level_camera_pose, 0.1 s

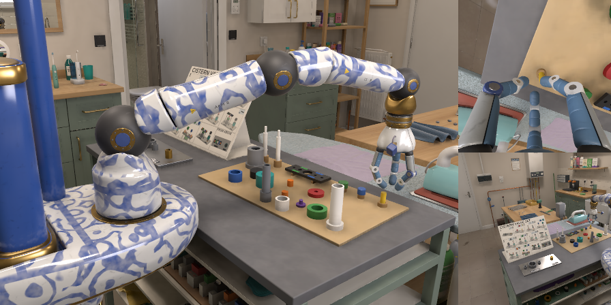R 410 424 1029, 1 100 1, -55 0 83, 23, tips 0 -20 146, 17 10 147, -17 10 147. Base. Camera 503, 0 32 95, 100 0 0
R603606507501600501445500583023t500500500i500500500m500500500 B500500500

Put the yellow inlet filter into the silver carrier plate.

R602606508502600501445500583023
